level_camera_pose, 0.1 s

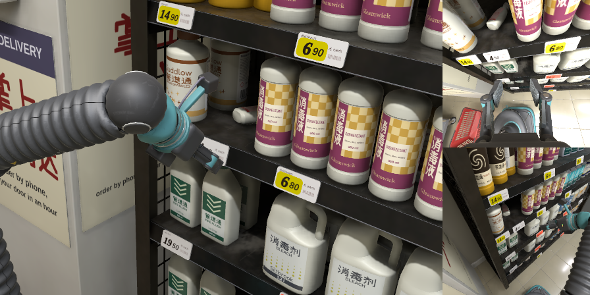R -16 417 831, 35 65 67, 77 20 -60, 53. Camera 1385, 2 43 90, 100 -5 0
R496604458535565567577520440053

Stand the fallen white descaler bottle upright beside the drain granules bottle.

R501599470540566564577513438053
